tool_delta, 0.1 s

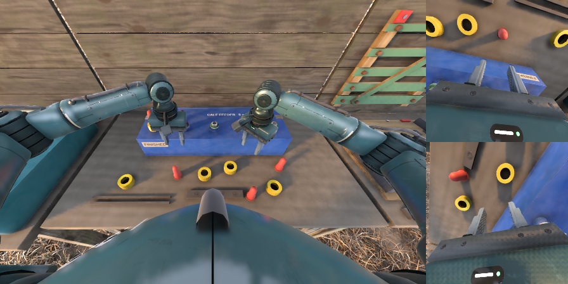R 141 402 342, -1 100 0, -65 -1 76, 49. L -143 389 356, -1 100 1, -100 -1 -1, 48. Base. Head 0 48. Camera 554, 0 74 67, 100 0 0

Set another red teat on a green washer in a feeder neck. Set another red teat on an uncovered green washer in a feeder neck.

R517478509500500518500 L522505507500500500500 E500499
